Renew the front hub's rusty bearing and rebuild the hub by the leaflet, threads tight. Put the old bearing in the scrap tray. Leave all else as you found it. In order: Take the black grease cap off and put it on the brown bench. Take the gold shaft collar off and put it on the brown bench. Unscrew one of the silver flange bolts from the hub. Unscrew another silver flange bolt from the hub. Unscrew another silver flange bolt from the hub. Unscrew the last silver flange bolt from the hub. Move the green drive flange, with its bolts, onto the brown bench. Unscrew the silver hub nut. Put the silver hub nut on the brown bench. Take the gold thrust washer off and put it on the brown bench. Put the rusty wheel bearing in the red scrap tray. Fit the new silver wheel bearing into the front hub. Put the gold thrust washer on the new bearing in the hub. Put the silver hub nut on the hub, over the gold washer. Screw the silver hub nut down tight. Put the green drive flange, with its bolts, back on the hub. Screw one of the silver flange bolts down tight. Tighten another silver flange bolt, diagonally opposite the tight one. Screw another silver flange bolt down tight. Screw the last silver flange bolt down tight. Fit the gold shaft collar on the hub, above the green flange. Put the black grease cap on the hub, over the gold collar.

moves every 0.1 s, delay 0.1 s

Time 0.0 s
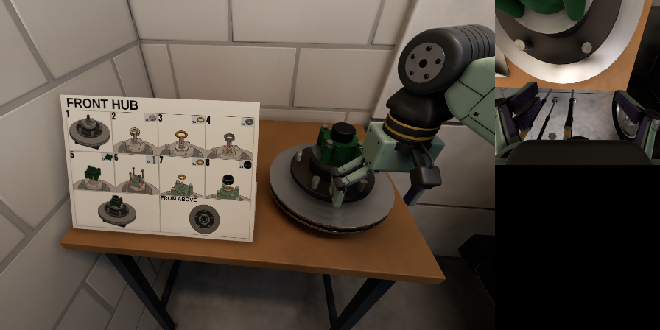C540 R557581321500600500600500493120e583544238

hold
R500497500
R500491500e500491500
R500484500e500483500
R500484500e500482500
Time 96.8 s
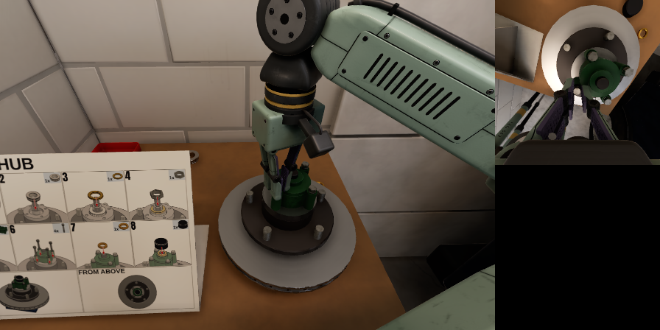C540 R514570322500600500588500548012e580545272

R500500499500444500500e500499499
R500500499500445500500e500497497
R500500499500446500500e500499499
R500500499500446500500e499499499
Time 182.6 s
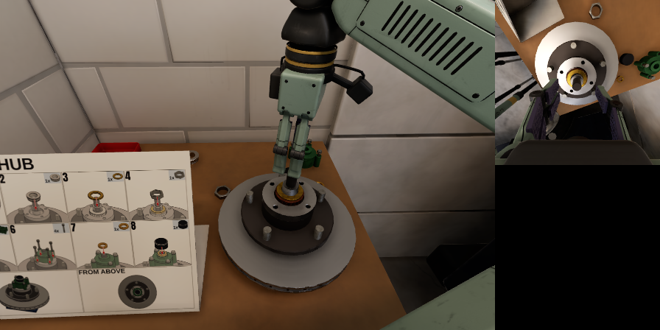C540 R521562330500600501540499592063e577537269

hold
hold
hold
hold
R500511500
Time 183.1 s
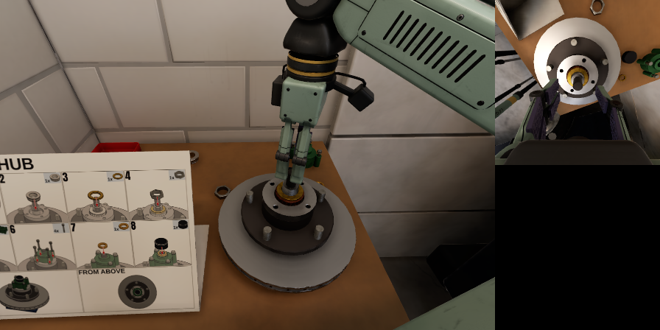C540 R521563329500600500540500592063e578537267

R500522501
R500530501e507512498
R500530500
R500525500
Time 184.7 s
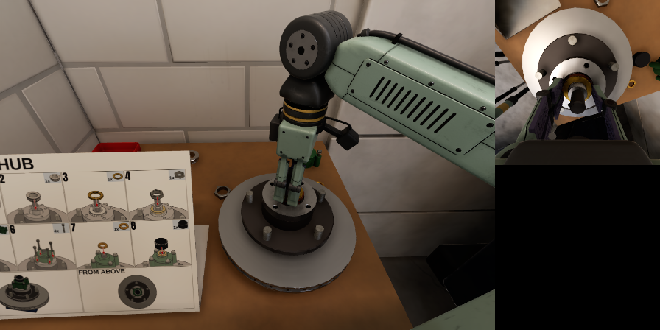C540 R521579330500600500540500592050e582545267

R500500500
R500498500
R500496500
R500493500
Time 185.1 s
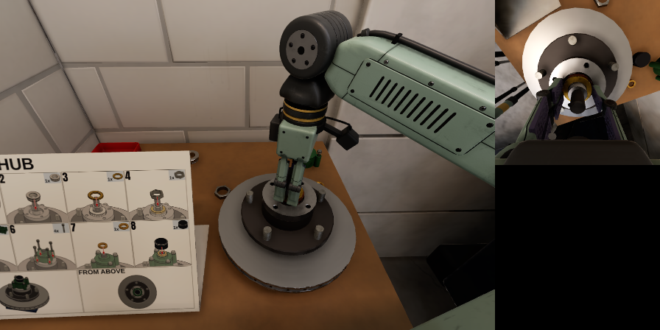C540 R521579330500600500540500592050e582545267

R500492500
hold
R500498500
hold
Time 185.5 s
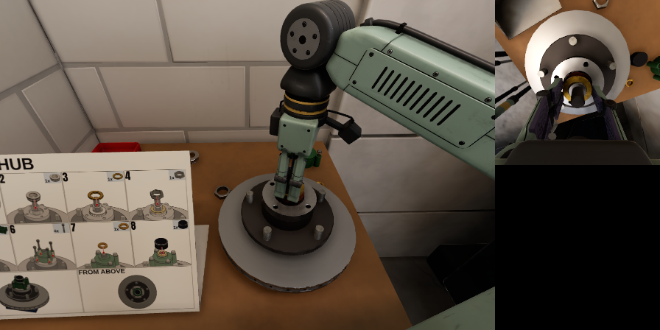C540 R521577330500600500540500592050e581544267

hold
R500491500e496492499
R500481500
R500471500
R499468502
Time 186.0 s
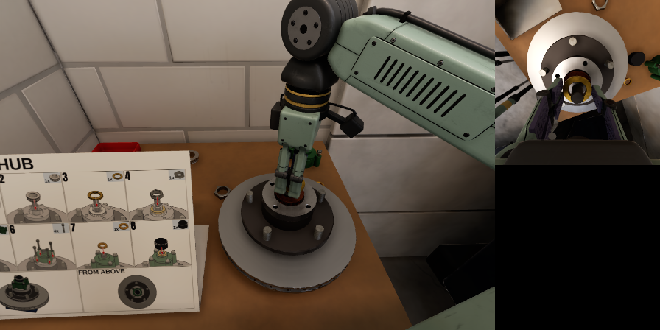C540 R521573330500600500540500592050e580541267

R497472510
R494481519500501499500e486484515
R491492533e483486524
R488499544500501500500e481491533
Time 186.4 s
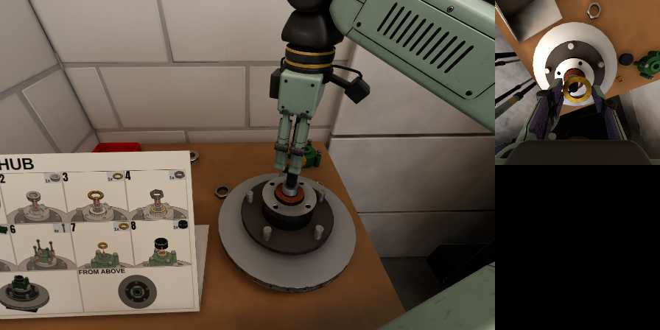C540 R520561334500600500541500591050e576536271

R486506550500501500500e480497538
R486511550501502500500e480500537
R486517549e481505537
R487523547502502500500e483509534
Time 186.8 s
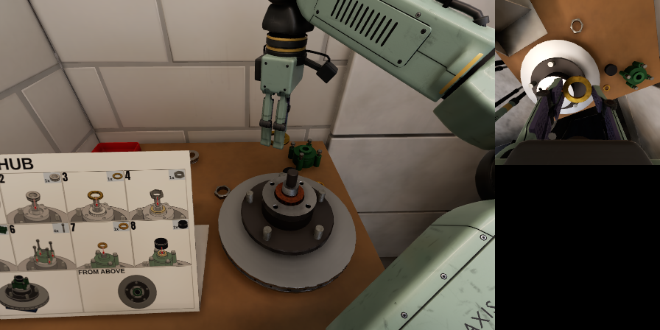C540 R515563353500600499542501591050e567533287

R489531542e486513530
R490538537501502500500e489516526
R492544530501502500500e494519522
R493548524e499522517
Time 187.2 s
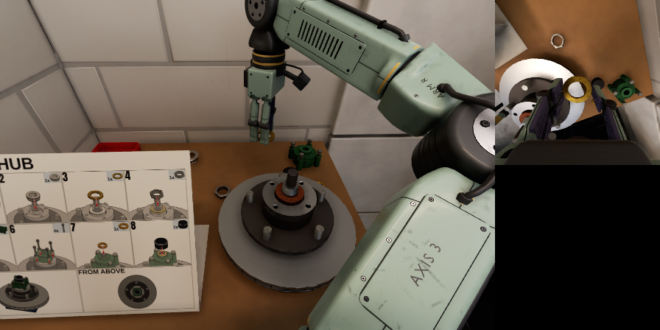C540 R510575371500600499545501590050e561538300

R495550516501501500500e503523512
R497554511501502500500e506525509
R498555506e508525506
R499554503e508524504
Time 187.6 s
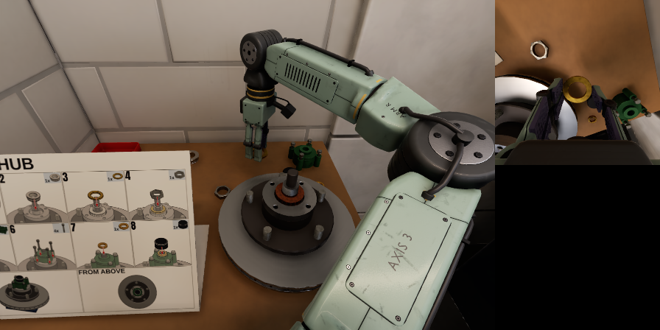C540 R508595379500600500547500588050e561547306

R500545500500501500500e507520502
R500536499e505517502
R500522500e503510501
R500512500
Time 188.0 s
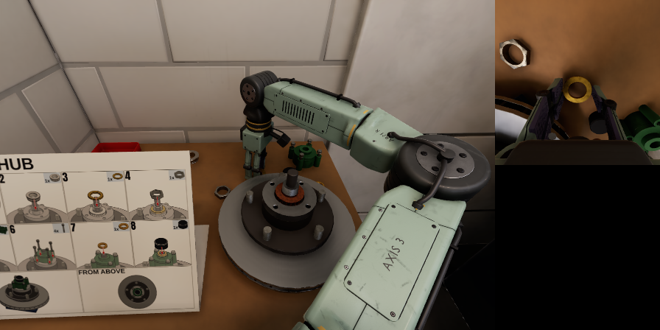C540 R508615379500600500548500588050e563556308

R500504500
R500502500500500500513
hold
hold
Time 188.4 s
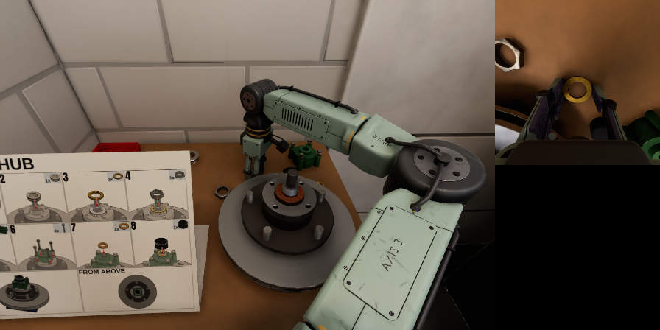C540 R508618379500600500548500588051e563557308

hold
hold
hold
R500485500
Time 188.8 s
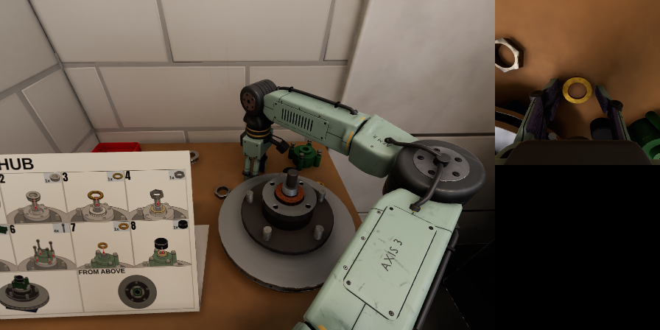C540 R508618379500600500548500588063e564558308

R500470500500502500506
R500457500501508500500e495478496
R500453499500514500500e493474495
R501452498500518500500e492473494
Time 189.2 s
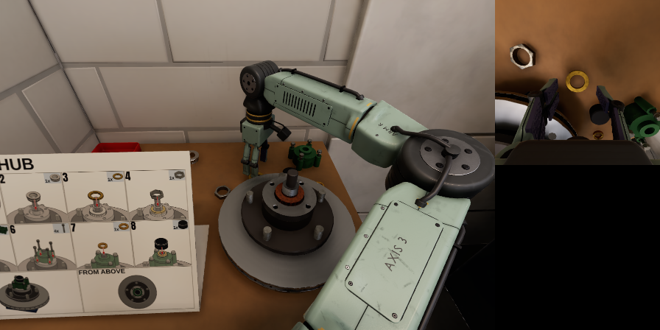C540 R508605379500600501554499584069e562553307

R501455496500518500500
R502457494500519500500e496486495
R502459491500519500500e498490496
R503463488499519500500e499487492
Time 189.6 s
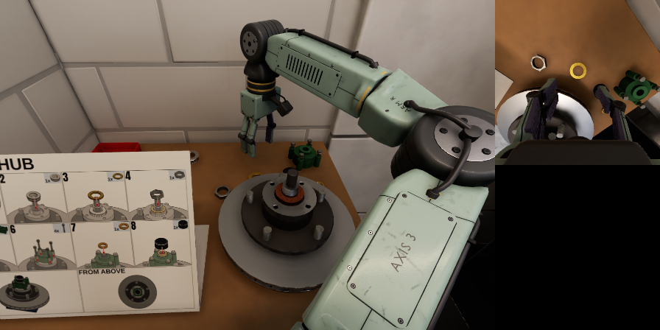C540 R508586377500600501575500566069e560543305

R504467485499518500500e499482488
R505469483500518500500e502485486
R506472480500518500500e505493489
R507475477499519500500e508494486
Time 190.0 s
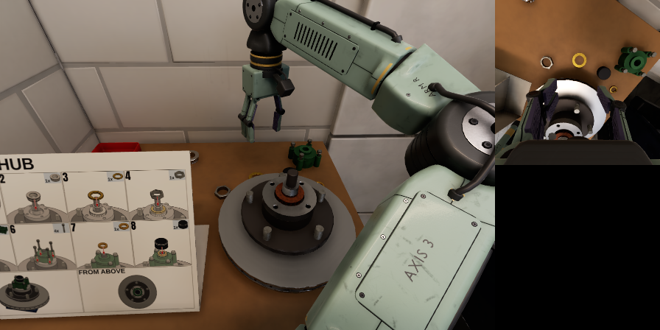C540 R510572371500600501590500544069e560537300

R507478475499518500500
R508481472500518500500
R508484469500518500500e512494477
R509487466499519500500e514501479
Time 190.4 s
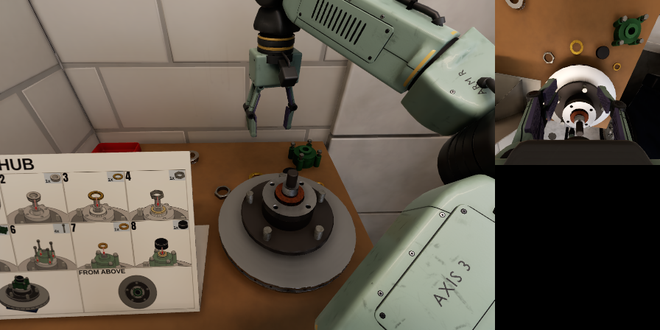C540 R513563359500600501598500518069e564534293

R510490465499518500500e514499475
R511492461499518500500e515495467
R512495458499518500500e515496464
R512499459499517500500e517506470
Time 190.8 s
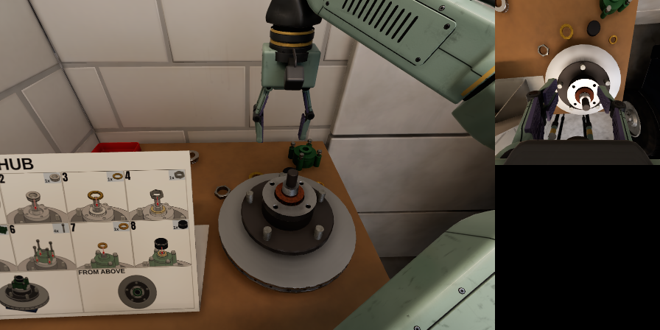C540 R517559344500600501600500491069e570532281

R511504464499515501500e517512476
R507511474499511501500e514512482
R504516485499506500500e509509487
R502512494499502500500
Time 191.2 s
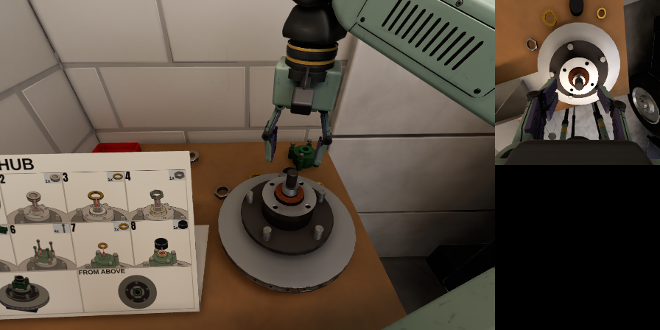C540 R521562330500600501596500472069e576536269

R501505498
hold
hold
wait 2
R500512500
